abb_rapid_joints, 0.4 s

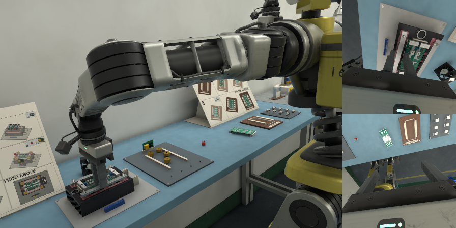R joints -6 120 33 123 -51 94 -136, 298 -286 362, 0 0 -100, 0 -100 0, 110. L joints 98 83 -119 97 88 -69 -76, 370 467 72, 0 0 -100, 100 -1 0, 22. Torso joints 432. Base. Camera -232 709 428, 73 -62 -28, -66 -75 -7
T_ROB_R: MoveAbsJ [-5.9,119.6,33.4,122.8,-51.2,93.5,-135.5], vmax, fine, tool0;
T_ROB_R: g_MoveTo 110.0;
T_ROB_L: MoveAbsJ [97.7,83.0,-118.6,97.4,88.3,-69.0,-76.2], vmax, fine, tool0;
T_ROB_L: g_MoveTo 22.3;
Set_torso [432.3];
Set_base [0.0,0.0,0.0];

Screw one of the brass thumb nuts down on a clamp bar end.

T_ROB_L: MoveAbsJ [97.9,78.7,-114.1,104.2,87.3,-73.5,-31.4], vmax, fine, tool0;
Set_base [0.1,0.0,0.0];
